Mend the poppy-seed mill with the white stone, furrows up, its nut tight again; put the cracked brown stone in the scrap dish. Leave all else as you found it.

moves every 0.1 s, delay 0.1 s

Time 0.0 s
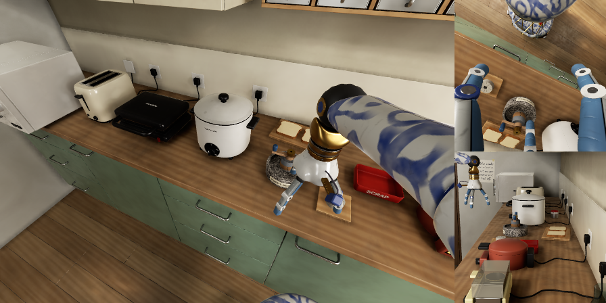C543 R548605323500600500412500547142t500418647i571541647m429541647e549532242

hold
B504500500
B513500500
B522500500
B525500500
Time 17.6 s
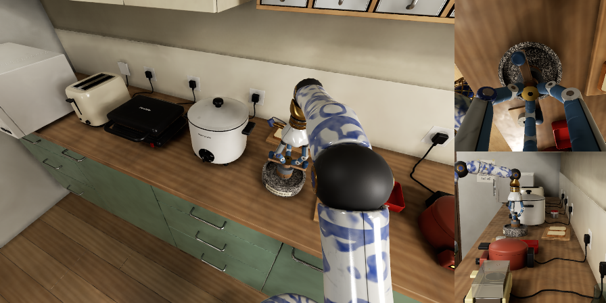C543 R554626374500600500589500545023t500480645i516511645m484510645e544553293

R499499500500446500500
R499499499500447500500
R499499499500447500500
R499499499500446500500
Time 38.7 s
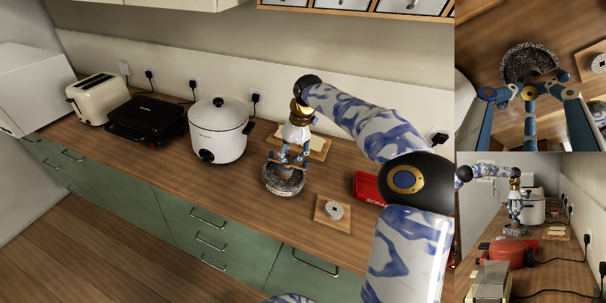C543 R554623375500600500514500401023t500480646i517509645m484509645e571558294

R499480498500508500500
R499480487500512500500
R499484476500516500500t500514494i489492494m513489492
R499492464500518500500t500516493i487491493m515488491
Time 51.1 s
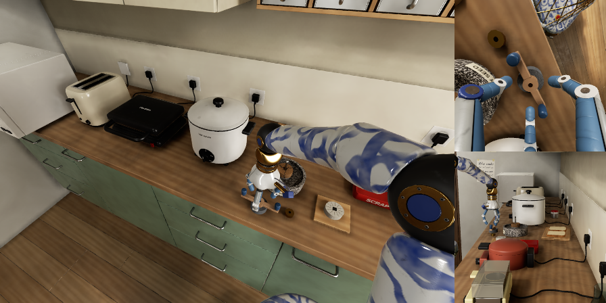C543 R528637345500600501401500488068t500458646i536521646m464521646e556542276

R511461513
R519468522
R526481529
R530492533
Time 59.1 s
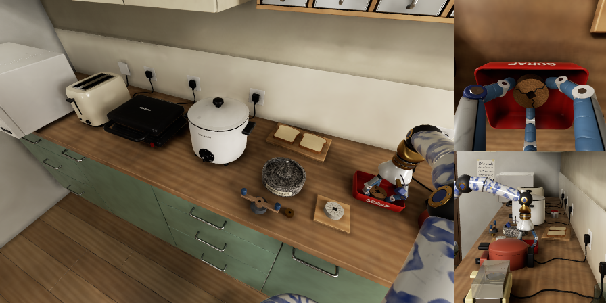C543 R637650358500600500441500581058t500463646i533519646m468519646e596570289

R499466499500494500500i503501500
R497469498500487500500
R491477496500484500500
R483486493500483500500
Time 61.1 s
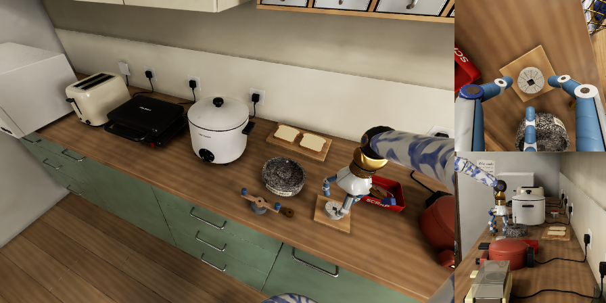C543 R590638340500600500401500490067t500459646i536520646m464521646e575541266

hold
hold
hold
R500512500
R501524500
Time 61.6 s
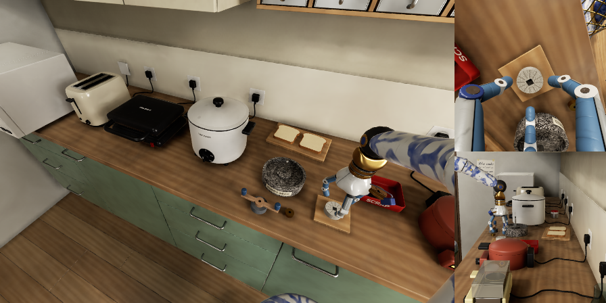C543 R590638339500600500401500489067t500459646i536520646m464521646e575541266

R501525500
R500520500
R500511500
hold
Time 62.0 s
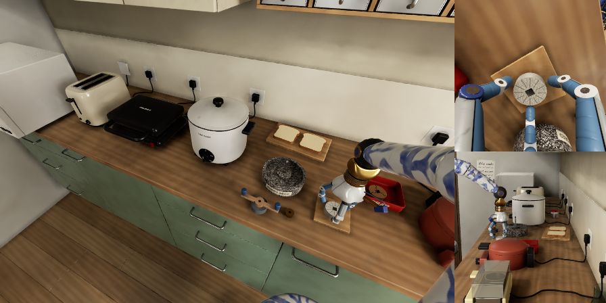C543 R590648339500600500401500489067t500459646i536520646m464521646e578544269

hold
hold
Rt500505500i495498500m504497500
R500500500500501500500t500511500i490495500m509494500
Rt500503500i495498500m504497500
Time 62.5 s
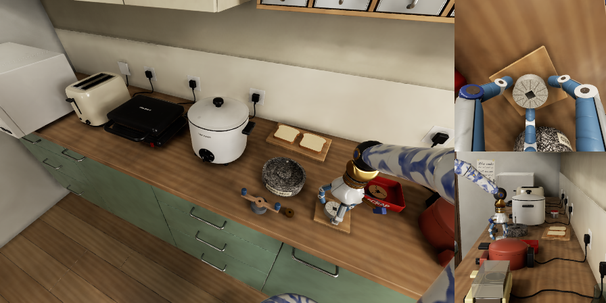C543 R590649339500600500401500489066t500460646i536520646m464521646e578544270

Rt500510497i486492496m514492496
R500500500500501500500t500518494i477486490m523487490
Rt500523491i472483486m529484486
Rm527485487
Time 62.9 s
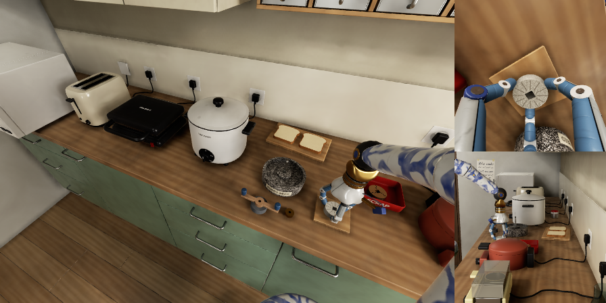C543 R590649339500600500400500491052t500466646i530517646m470517646e578544270

R500497500500501500500
R500487500t500521492
R500476500500500500500
R499463500500499500500
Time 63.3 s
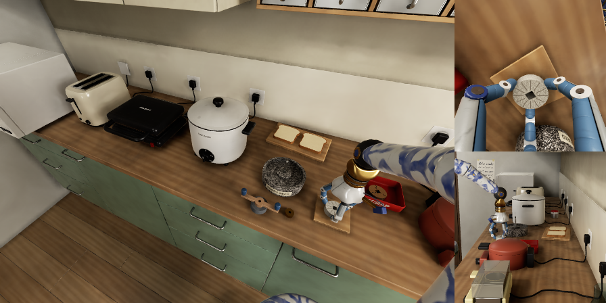C543 R590647339500600500400500492051t500467645i529517646m471517646e577543269

R497454503
R491451509
R485453515499499500500
R476462524
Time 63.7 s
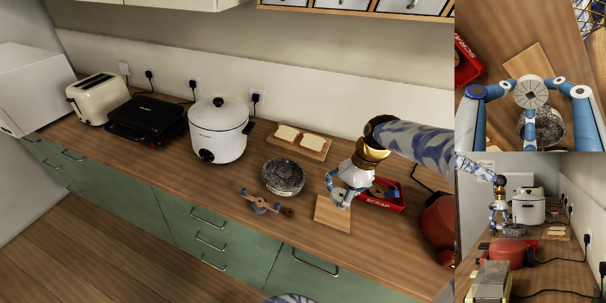C543 R588628341500600501400500491051t500467645i529517646m471517646e572540265

R469472531
R464484536
R462493538
R462498538
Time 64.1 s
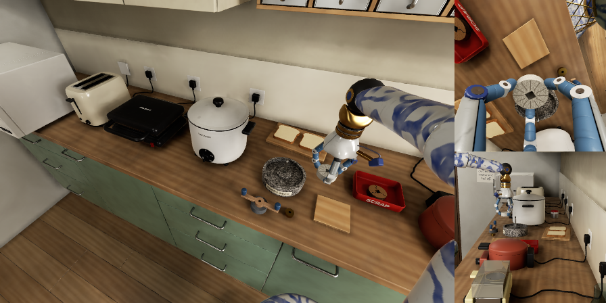C543 R575615354500600499400500490051t500467645i529517646m471517646e570543273

R462500537
R466504534
R471507529
R482511518
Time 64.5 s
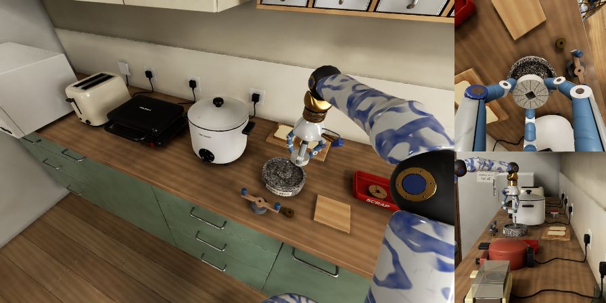C543 R559616369500600499400500490051t500467645i529517646m471517646e567552289

R493513507502500500500
R499508501
R500503500
hold
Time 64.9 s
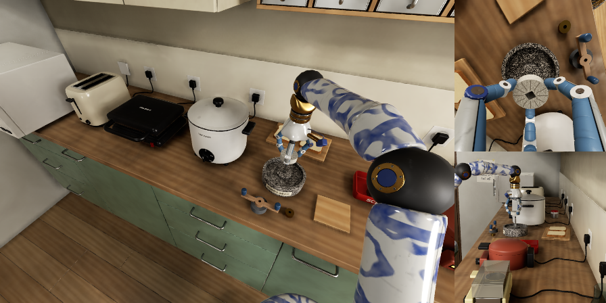C543 R554620374501600500400501490051t500467645i529517646m471517646e565555293

hold
hold
hold
R500506500
R500513500
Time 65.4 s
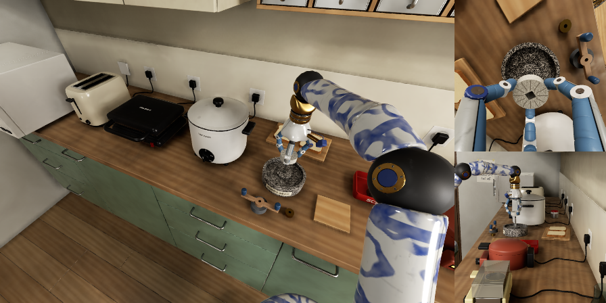C543 R554621375500600500400500490051t500467645i529517646m471517646e565555293

R500519500
R500522500
R500521500
R501518500
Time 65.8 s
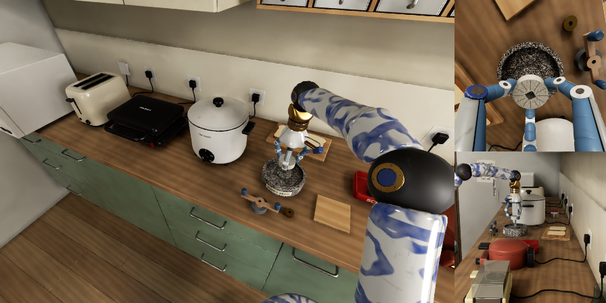C543 R554629375500600500400500490051t500467645i529517646m471517646e566556294

R501510500
R500503500
hold
hold
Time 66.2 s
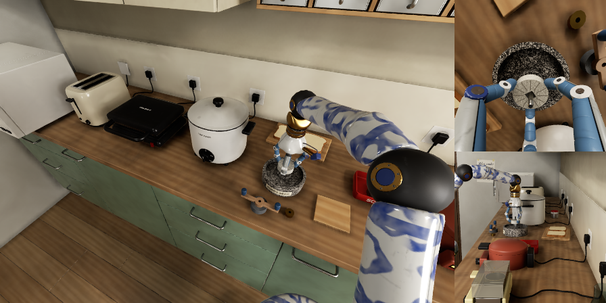C543 R554634375500600500400500490051t500467645i529517646m471517646e566557295

hold
R500501499
R500503499
R500504499
R500504499
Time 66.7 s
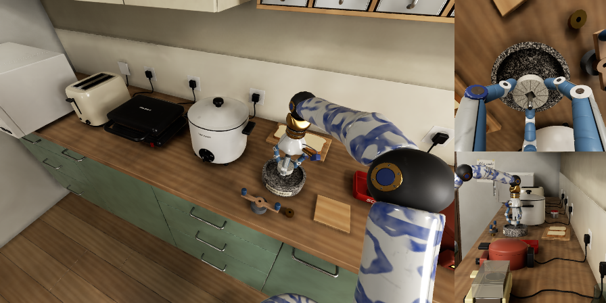C543 R554635375500600500400500490051t500467645i529517646m471517646e566557295

R500504500
R500504500
R500504500
R501504500
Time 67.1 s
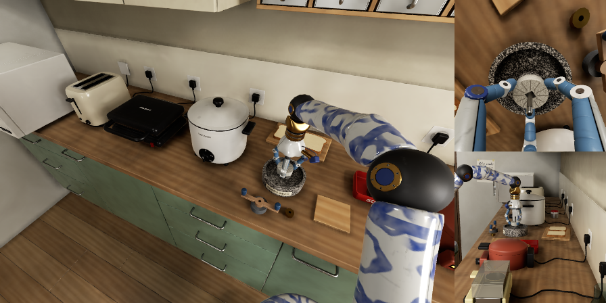C543 R554637374500600500400500490051t500467645i529517646m471517646e567557295

R500504500
R500504500
R500504499
R500504499
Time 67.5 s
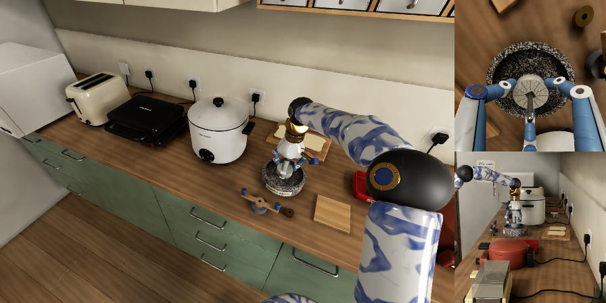C543 R554639375500600500400500490051t500467645i529517646m471517646e567558295

R500504500
R500499500
hold
hold
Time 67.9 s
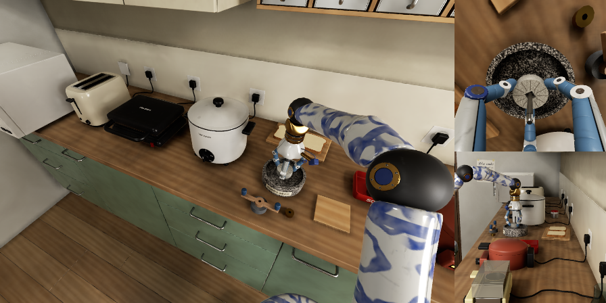C543 R554639374500600500400500490051t500467645i529517646m471516645e567558295

hold
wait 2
R500500500500500501500t500513496i483489494m517490494
R500500500499500501500t500502499i497498499m503498499
R500500500499499500500t500499500i501500500m499500500
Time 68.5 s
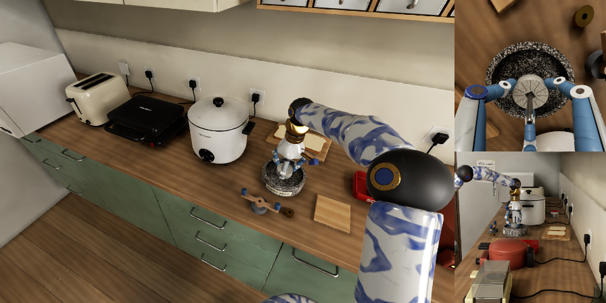C543 R554639375500600500400500490052t500466646i530517646m470517646e567558296

Rt500499500i501501500m499501500
R500500500500499500500t500499500i501501500m499501500
R501498500t500498500i501501500m498501500
R500488500t500494500i505503500m495503500
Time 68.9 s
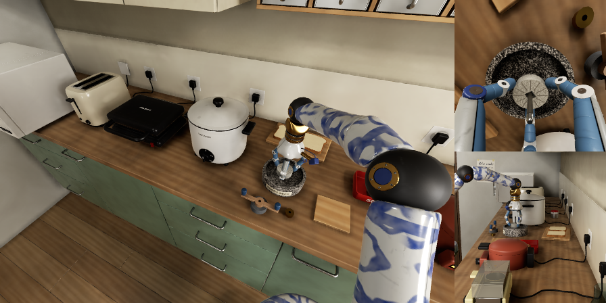C543 R554639375500600499401500489056t500464646i532518646m468518646e567558296

R500476500i505503500
R500464499t500495501m496503501
R497458497500501500500
R486466485
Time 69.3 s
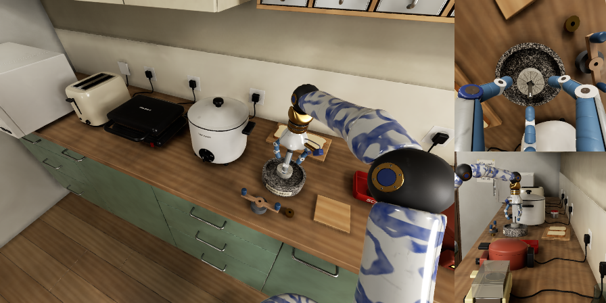C543 R554627374500600500401500489068t500458646i536521646m464521646e566556294

R475479472i501500501
R468492464
R466502462
R465508461
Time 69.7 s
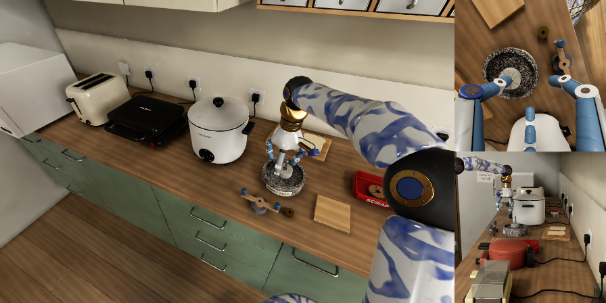C543 R543620362500600500401500490070t500457647i537521647m463521647e562547284

R466512462
R473520469
R482526479
R490525489
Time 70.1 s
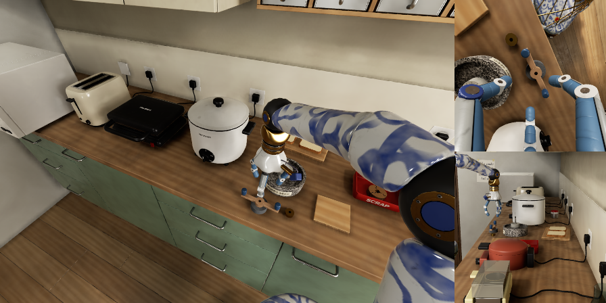C543 R530627347500600500401500490070t500457647i537521647m463521647e557540274

R496519496
R499510499
hold
hold
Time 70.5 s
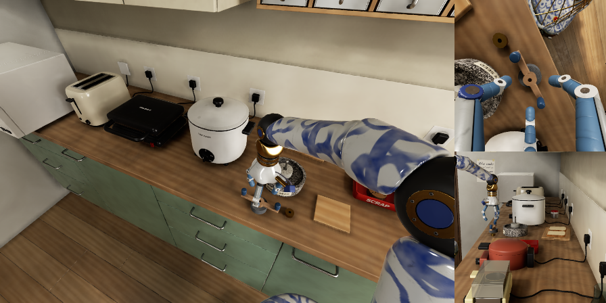C543 R527634345500600499401500490070t500457647i537521647m463521647e556541274

hold
R501500500500503500500
R501503500500506500500
R501515500500506500500
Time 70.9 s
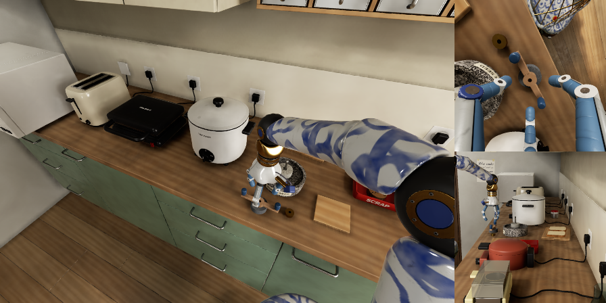C543 R528634345500600500400500493070t500457647i537521647m463521647e556541275

R501526500
R501530500
R500529500
R500524500
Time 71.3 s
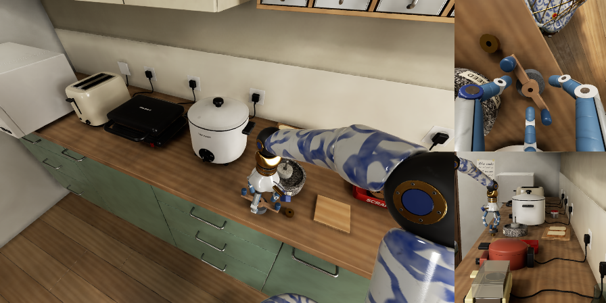C543 R528645345500600499400500497070t500457647i537521647m463521647e557543278

R500517500
R500508499
R500502499
R500500500
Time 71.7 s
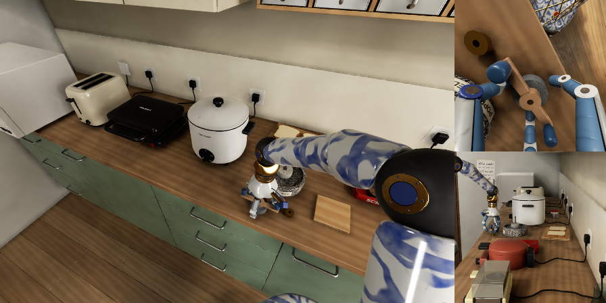C543 R528651345500600499400500497070t500457647i537521647m463521647e557545282

hold
Rt500503500i497499500m503499500
Rt500508500i492496500m507496500
Rt500509500m507496500
R500500500500499500500t500507499i491495498m509495498
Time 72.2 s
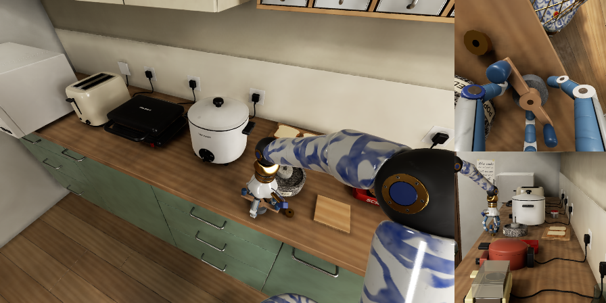C543 R528651345500600499400500497060t500462647i533519647m467519647e557545282

Rt500501500i498499500m502499500
Rt500507498i492495497m508495497
R500499500500499500500t500516495i480488493m519489493
Rt500525491i470483486m529483486
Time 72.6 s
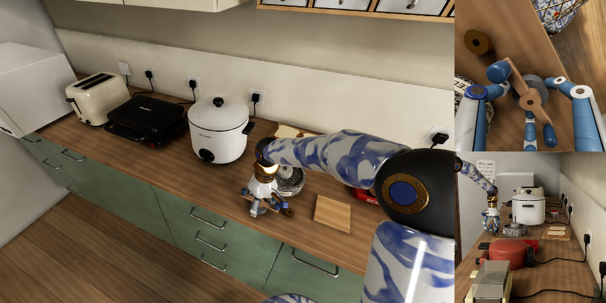C543 R528652345500600499400500496054t500465646i530518646m470518646e557545282

R500498499t500525490i470482485m530483485
R500489499
R500478500
R500466500500499500500t500523491
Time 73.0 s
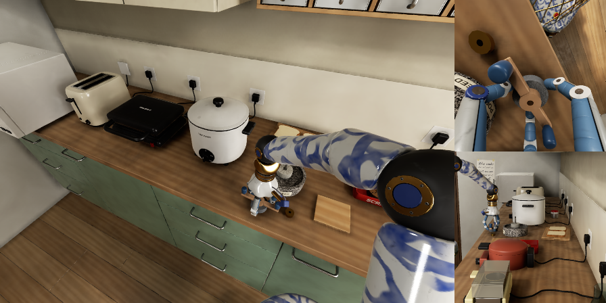C543 R528648345500600499400500495051t500467646i529517646m470517646e557545281

R501457501
R503453503
R505452506
R512456514500499500500
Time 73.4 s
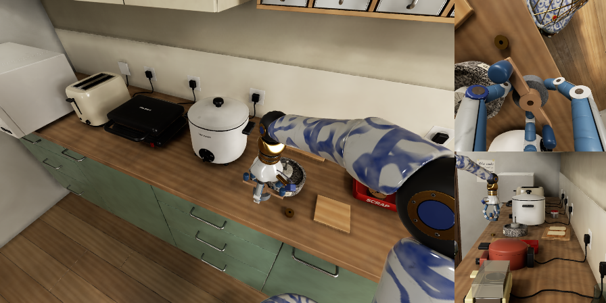C543 R529630346500600500400500494051t500467646i529517646m470517646e556541274

R520463522
R527475530500499500500
R531486535500498500500
R532495537
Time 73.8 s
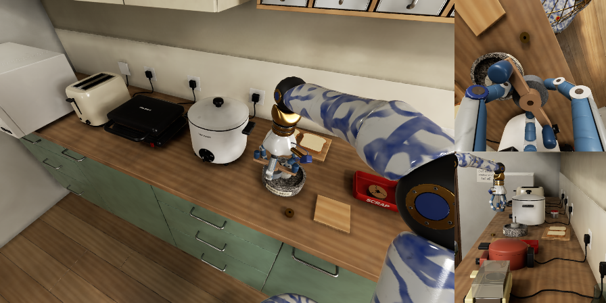C543 R538615357500600500400500492051t500467646i529517646m470517646e558542277

R532500537500499500500
R529505532500498500500
R523509526
R514511516
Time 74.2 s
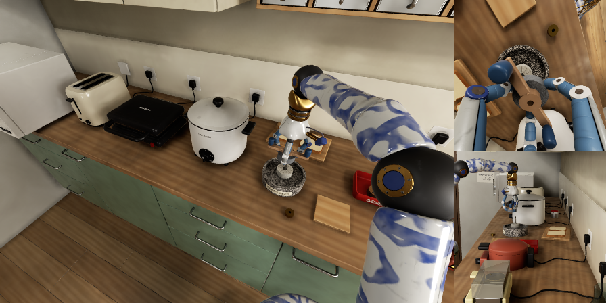C543 R551616372499600499401499490051t500467646i529517646m470517646e563552290

R506512506
R501508501
R500503500
R500500500501499500500
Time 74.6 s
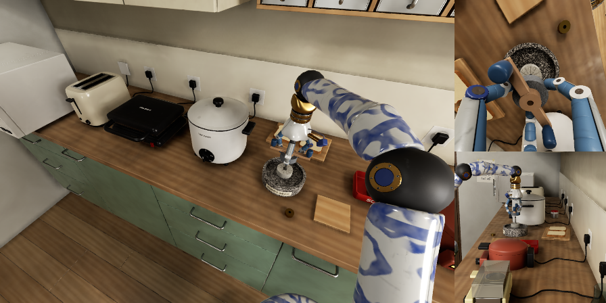C543 R554621375499600499401499490051t500467646i529517646m470517646e565556294

hold
hold
hold
R499504499
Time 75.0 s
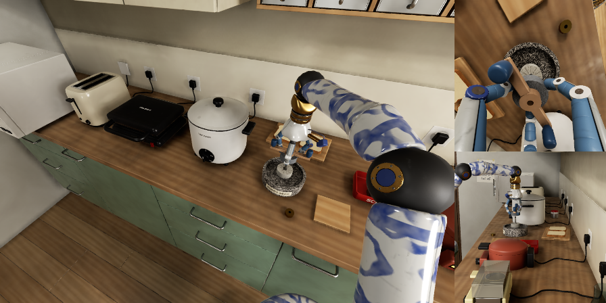C543 R554621375499600500401499489051t500467646i529517646m470517646e565555293

R499509498
R500511499
R500513500
R500518500
